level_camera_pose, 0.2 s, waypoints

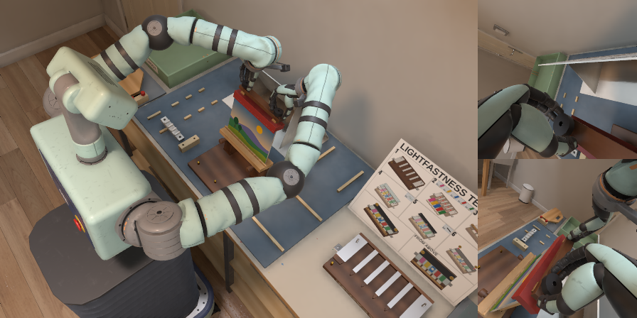R 128 871 802, -17 97 -14, -62 1 79, 35, tips 13 16 105, 18 64 106, 3 63 106. L 34 871 921, -17 97 -14, 24 -10 -97, 35, tips 13 -16 104, 17 -63 106, 3 -63 106. Base. Camera 1192, 1 81 58, 100 -1 0
R532718450483597486438501579035t500500500i500500500m500500500 L509718480483597486524490403035t500500500i500500500m500500500 B500500500

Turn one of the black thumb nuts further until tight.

L508718480482597486523490403035
